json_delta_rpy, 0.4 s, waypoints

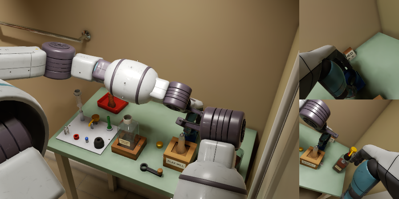R 485 -479 255, 0 0 -100, 100 0 0, 119, tips 21 -14 152, 30 130 154, 6 130 155. L 725 -273 77, 0 0 -100, -100 -7 0, 50, tips 22 -23 153, 34 -93 155, 8 -94 155. Camera -101 -635 918, 65 44 -62, 57 -82 0

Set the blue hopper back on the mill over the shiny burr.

{"right": {"position": {"x": -0.6, "y": 0.2, "z": 0.0}}, "left": {"position": {"x": -13.3, "y": -3.0, "z": 134.0}, "rotation": {"roll": 0.0, "pitch": 0.3, "yaw": -0.9}, "grip": 0.30, "thumb": {"thumb_x": 1.7, "thumb_y": -25.9, "thumb_z": -5.3}, "index": {"index_x": -1.3, "index_y": 12.6, "index_z": -2.2}, "middle": {"middle_x": -0.3, "middle_y": 13.4, "middle_z": -3.4}}}
